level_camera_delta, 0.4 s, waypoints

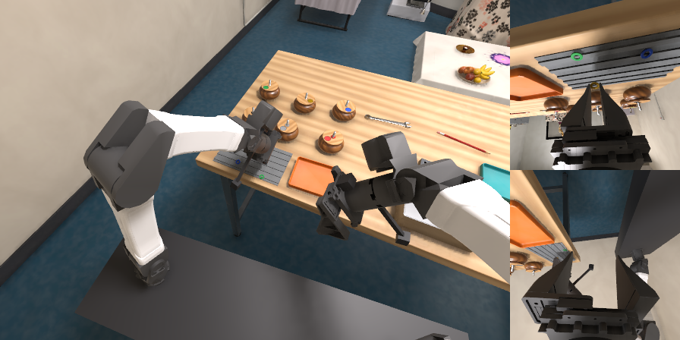R 168 514 212, -61 77 18, -49 -19 -85, 75. L 25 602 453, 28 79 54, -87 -3 50, 16. Camera 1495, 0 83 56, 100 0 0

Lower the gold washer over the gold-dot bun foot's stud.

R500500500 L540460570495509498501
